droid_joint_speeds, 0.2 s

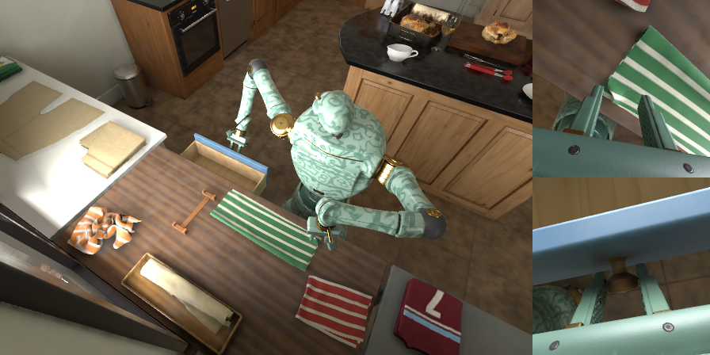R joints 70 134 -132 121 -126 -16 16, 142 -529 703, 53 -1 -85, 1 -100 2, 35. L joints 134 31 -103 111 -99 101 69, 477 108 945, 1 0 -100, 41 -91 0, 42. Torso joints 175. Base. Camera 946 136 1920, -51 -28 -81, -51 86 2

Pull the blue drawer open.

[0.00, 0.01, -0.01, 0.00, 0.00, 0.00, -0.01, 0.77, 0.00, 0.00, 0.00, 0.00, 0.00, 0.00, 0.00, 0.62, 0.000, 0.000, 0.000, 0.00]
